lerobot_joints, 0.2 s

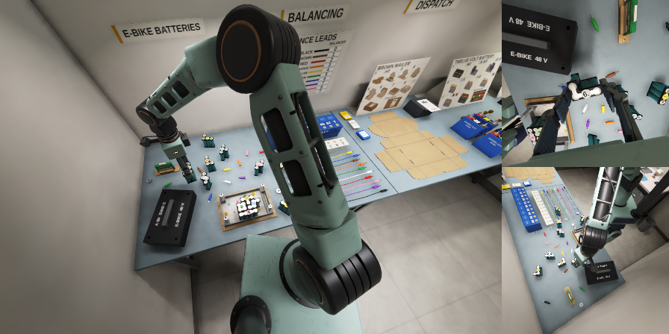R joints -32 44 33 92 -28 52 -46, 349 443 176, 1 1 -100, 86 51 2, 60. Torso joints 448. Base. Camera -9 143 752, 56 6 -83, 10 -99 0
{"j1.pos": -31.8, "j2.pos": 43.7, "j3.pos": 32.6, "j4.pos": 91.6, "j5.pos": -28.5, "j6.pos": 52.2, "j7.pos": -45.7, "grip.pos": 44, "t1.pos": 447.6, "forward.pos": 0.0, "left.pos": 0.0, "turn_left.pos": 0.0}

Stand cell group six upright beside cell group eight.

{"j1.pos": -28.4, "j2.pos": 36.4, "j3.pos": 33.2, "j4.pos": 104.8, "j5.pos": -26.8, "j6.pos": 46.6, "j7.pos": -42.6, "grip.pos": 36, "t1.pos": 447.7, "forward.pos": 0.0, "left.pos": 0.1, "turn_left.pos": 0.0}
